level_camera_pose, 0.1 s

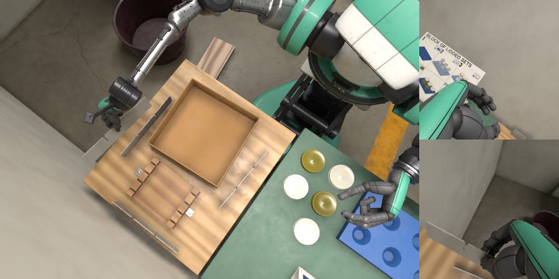R -300 855 244, 0 90 -43, -74 28 61, 0, tips 15 39 124, 24 54 125, 7 53 125, -10 41 58, -22 41 52. L 297 658 5, -93 36 -9, -8 5 100, 21, tips 15 -28 125, 23 -64 126, 6 -65 125, -10 -40 66, -22 -39 60. Base. Camera 990, -1 97 23, 100 1 0
R425714311500590457426528561000t500500500i500500500m500500500r500500500l500500500 L574664251407536491492505600021t500500500i500500500m500500500r500500500l500500500 B500500500

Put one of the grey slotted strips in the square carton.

R430708312502590457418526551000t500506498i499497499m499496498r500501499 Lm500500499
